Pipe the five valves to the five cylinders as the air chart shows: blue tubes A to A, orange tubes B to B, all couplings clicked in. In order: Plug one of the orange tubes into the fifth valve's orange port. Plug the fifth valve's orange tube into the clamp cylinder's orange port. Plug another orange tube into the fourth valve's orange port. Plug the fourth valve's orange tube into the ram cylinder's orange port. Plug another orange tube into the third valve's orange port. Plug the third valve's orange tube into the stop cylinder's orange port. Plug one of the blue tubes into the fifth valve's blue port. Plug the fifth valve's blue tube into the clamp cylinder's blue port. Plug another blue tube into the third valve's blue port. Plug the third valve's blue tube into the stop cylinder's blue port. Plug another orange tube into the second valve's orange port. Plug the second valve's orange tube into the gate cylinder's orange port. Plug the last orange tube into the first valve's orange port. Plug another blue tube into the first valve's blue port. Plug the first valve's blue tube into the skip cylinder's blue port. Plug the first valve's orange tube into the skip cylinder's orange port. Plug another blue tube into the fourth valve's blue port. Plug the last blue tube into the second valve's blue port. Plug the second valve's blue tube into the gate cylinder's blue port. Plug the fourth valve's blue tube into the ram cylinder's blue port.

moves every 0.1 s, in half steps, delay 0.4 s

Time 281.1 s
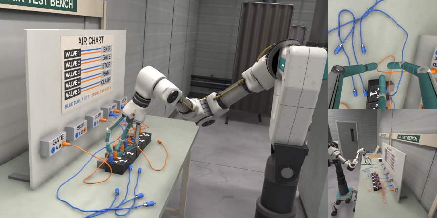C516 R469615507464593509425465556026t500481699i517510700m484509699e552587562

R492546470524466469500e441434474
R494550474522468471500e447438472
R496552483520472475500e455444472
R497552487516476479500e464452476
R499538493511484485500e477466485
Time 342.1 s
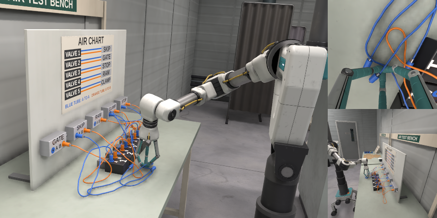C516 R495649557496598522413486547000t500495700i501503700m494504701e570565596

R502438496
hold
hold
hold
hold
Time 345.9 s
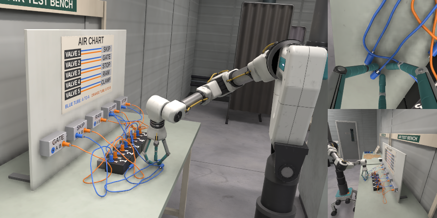C516 R505650569502595531413487547020t500484700i514508700m486508700e576563600

hold
R506492498
R509490498
R509488498
Ri499500500
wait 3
R503498497
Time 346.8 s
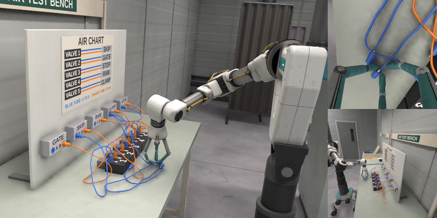C516 R506649569502595531412487547020t500484700i515508699m486508700e576562600

Rt500506500i496497500m504498500
hold
Rt500506500i496497500m504497500
Rt500501500i496498500m500499500
Ri495497500
hold
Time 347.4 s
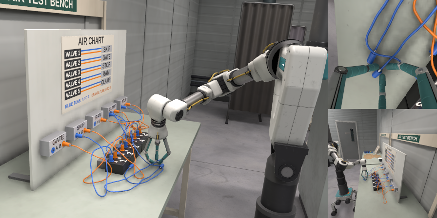C516 R506649569502595531413487547015t500487700i512507699m487507700e577562600

Rt500501499i494497499
Ri494497499
Ri494497499
Ri495497500
Ri496496500
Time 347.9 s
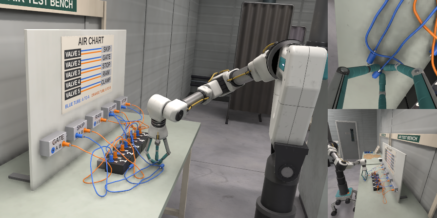C516 R506649569502595531413487547011t500488700i508505700m488507700e577562600

Rt500502499i498498499m503499499
Rt500509497i490493495m512493496
Rt500517494i481489490m520489492
Rt500502501i499499500m500500501
Rt500504499i493495497m504497499
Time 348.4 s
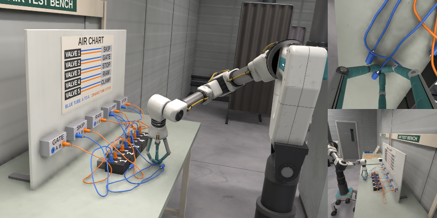C516 R506649569502595531413487547007t500488700i502502701m488507700e577562600

Rt500507498i490493496m506496498
Ri489492495m508494497
hold
hold
Rt500508497
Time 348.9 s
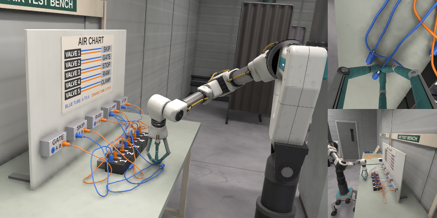C516 R506649569502595531413487547002t500489700i502502700m492505699e577562600

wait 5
R500496497
R500492497
R500484497e500488506
R502474499
R502458499
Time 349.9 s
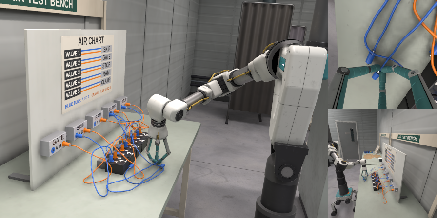C516 R506649569502595531413487547001t500489700i502502700m493504699e577562600

R502442499
R500426497
R503416497
R502424496
hold
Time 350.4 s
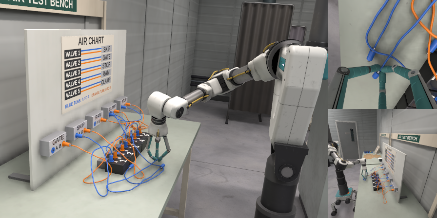C516 R506645569502595531412487547001t500489700i502502700m493504699e576561601

R502474499
hold
hold
hold
hold
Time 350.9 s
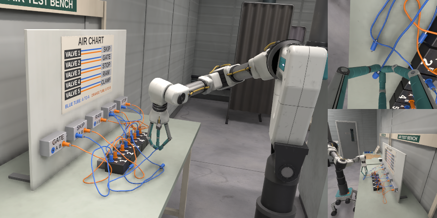C516 R506632569502595530412487547001t500489700i502502700m493504699e576556603

R500476497495506507500
R500454497490512513500
R497436500483518523500
R494430500478522529500e560456533
R487430500475526532500
R479434497475526535500
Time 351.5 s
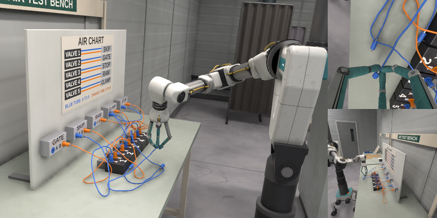C516 R506631569501596530413486548001t500489700i502502700m493504699e576555603

R471438496475526535500
R464446494473526536500
R458452497473528536500
R454458495473528536500
R449464496473526536500
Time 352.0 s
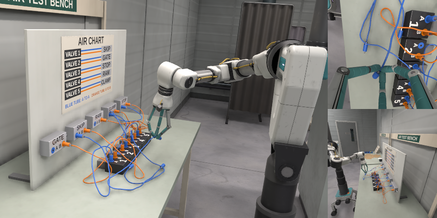C516 R502618569486598516426479563001t500489700i502502700m493504699e586548609

R445468497473526536500
R444476496473526536500
R441480498473528536500
R441488498473526536500
R439494499474526538500
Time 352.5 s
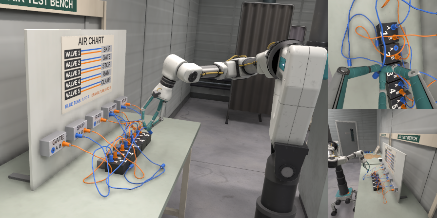C516 R492609567464593503444476580001t500489700i502502700m493504699e595545612

R440504501474526538500
R442512502474528538500
R443524504473528536500
R449534504473528536500
R459548504474526538500e524558482
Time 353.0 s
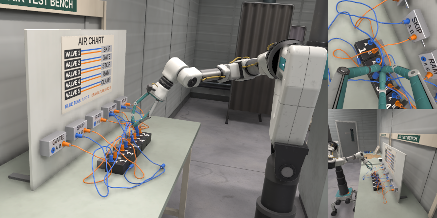C516 R478606567443582496466481592001t500489699i502502700m493504699e600546612

R470558502474526538500
R482566500477522535500
R490570498481518527500
R495566497487512519500e533590456
R499558498e526578457
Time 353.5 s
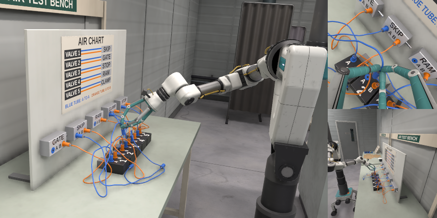C516 R466611568424565495487493599001t500490699i502502700m493504699e603555610

R499540498e520556468
hold
hold
hold
hold
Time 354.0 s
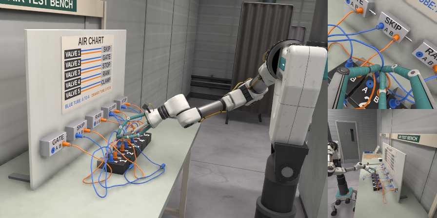C516 R463623569415553496497503600001t500490699i502502700m493504699e609571603

hold
R507502496501500502500
R513510497503500503500e519518489
R515516495504500505500e526528481
R513520497e525534476
R507518496
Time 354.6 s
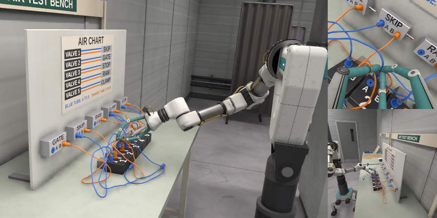C516 R463625569415552497498502600001t500490699i502502700m493504699e610575600

R504518499501502502500
R502516499
R502514499
hold
R502504499
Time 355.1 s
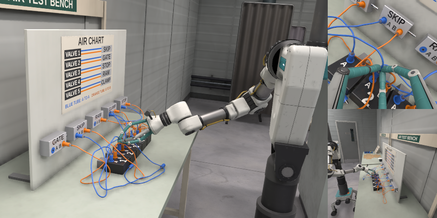C516 R465628569414551498498501600001t500490699i502502700m493504699e613579597

hold
hold
R502502496
hold
hold
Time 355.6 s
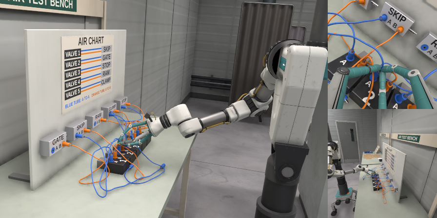C516 R465631569414550498498501600001t500490699i502502700m493504699e614582595

R503508497
R505516496
R506522495
R506526495
R506524498m507495497
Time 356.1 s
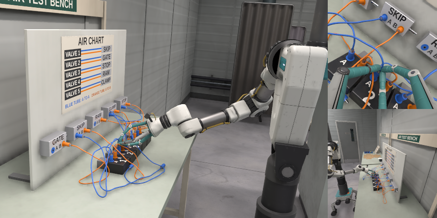C516 R465631569414550498498501600001t500490699i502502700m493504699e614582595

hold
hold
hold
R502504499
R499498498
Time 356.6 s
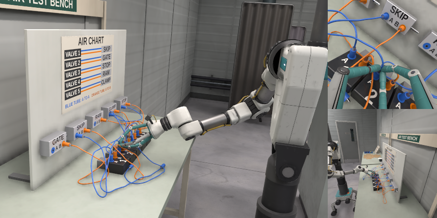C516 R466633568413550498498501600001t500489699i502502700m494505699e614584594

R497492500
R497490500
R497490500
hold
hold
